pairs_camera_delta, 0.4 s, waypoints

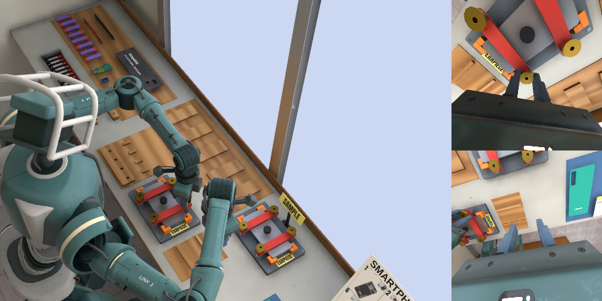R -20 232 1597, -5 64 76, 54 66 -52, 40. L -121 153 1817, -5 64 77, 30 -72 63, 25. Base. Camera 1545, 5 -64 -77

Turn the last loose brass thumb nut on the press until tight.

R: position x=+0 y=-1 z=+0 rotation rx=-0.1 ry=+0.0 rz=+0.4 | L: rotation rx=-0.9 ry=+11.3 rz=+13.6 grip=+15 | base forward=+0 left=+1 turn_left=+0.0
